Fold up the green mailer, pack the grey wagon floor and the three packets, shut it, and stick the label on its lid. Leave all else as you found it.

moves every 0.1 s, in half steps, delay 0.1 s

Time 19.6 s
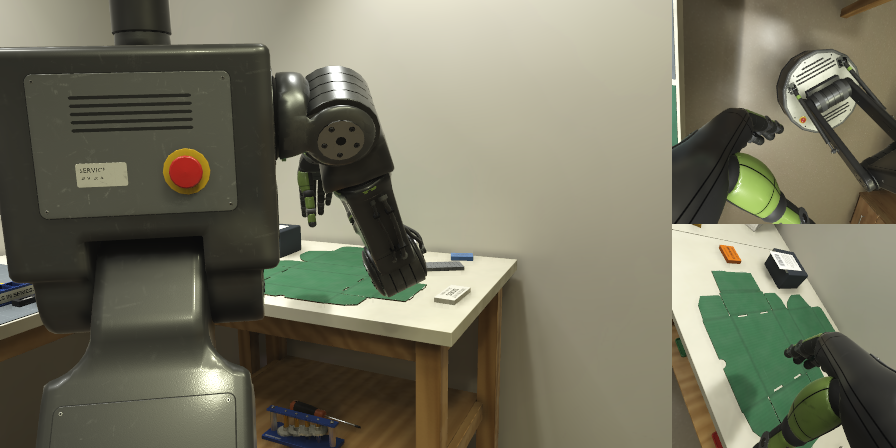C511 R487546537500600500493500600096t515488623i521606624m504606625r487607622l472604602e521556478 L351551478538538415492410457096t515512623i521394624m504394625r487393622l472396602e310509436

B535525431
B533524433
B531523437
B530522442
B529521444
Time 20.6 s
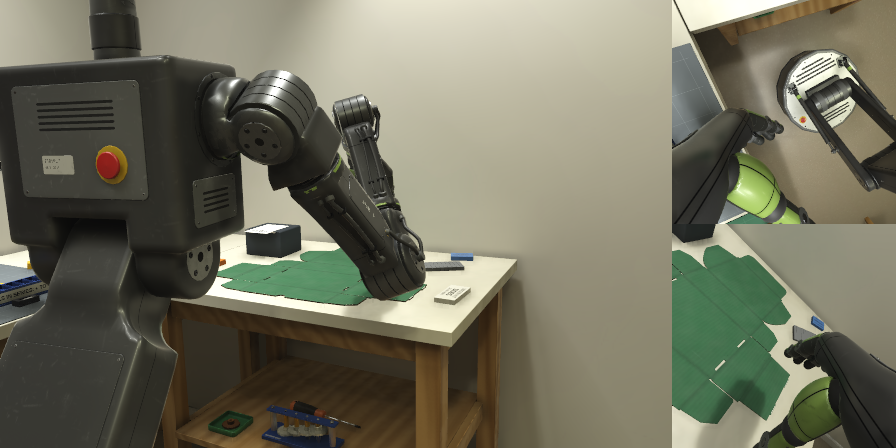C511 R513546540500600500535500594096t515488623i521606624m504606625r487607622l472604602e519556473 L365551544499538407474410464096t515512623i521394624m504394625r487393622l472396602e310509523

B516512468
B514511472
B511509476
B509507481
B507506486
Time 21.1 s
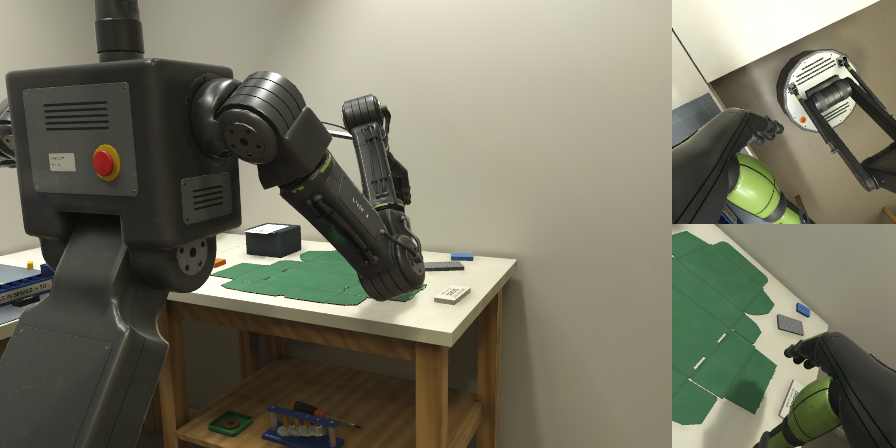C511 R519546539500600500545500589096t515488623i521606624m504606625r487607622l472604602e519556471 L372551559489538408471410467096t515512623i521394624m504394625r487393622l472396602e315509543

B505504491
B502502495
hold
hold
hold
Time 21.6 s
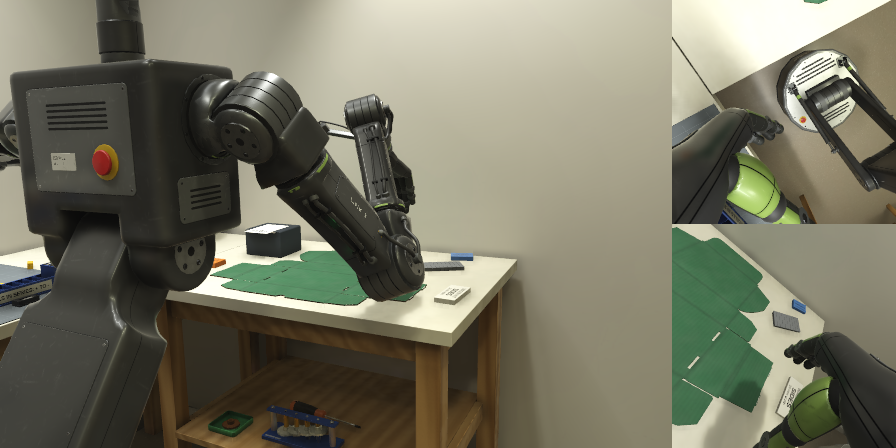C511 R520546539500600500546500589096t515488623i521606624m504606625r487607622l472604602e518556471 L374551561487538408470410467096t515512623i521394624m504394625r487393622l472396602e316509546

hold
hold
hold
Li501500500r500508501l500501501
Li502500500m501500500r500538496l502520507
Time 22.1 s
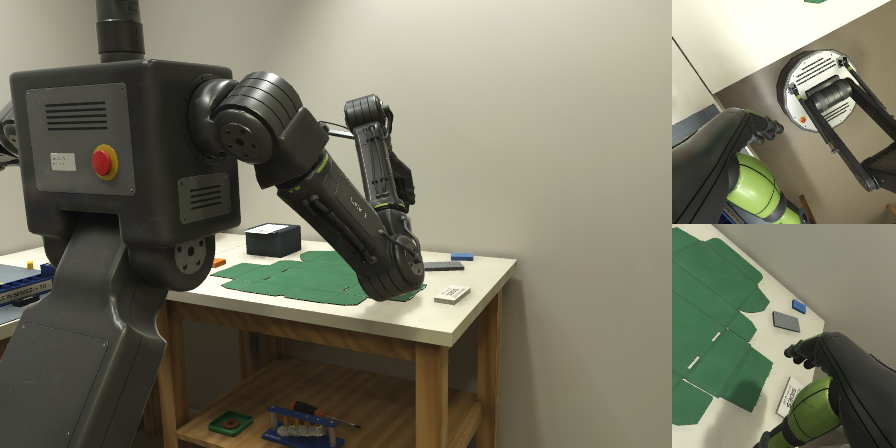C511 R520546539500600500546500589096t515488623i521606624m504606625r487607622l472604602e518556471 L373551561488538408470410467096t515512623i521394624m504394625r488395622l472396602e316509546

Li502500500m502500500r502562471l505552498
Lr502552450l507562471
Lr503524452l505539452
Lr501504474l502512463
Ll500499484
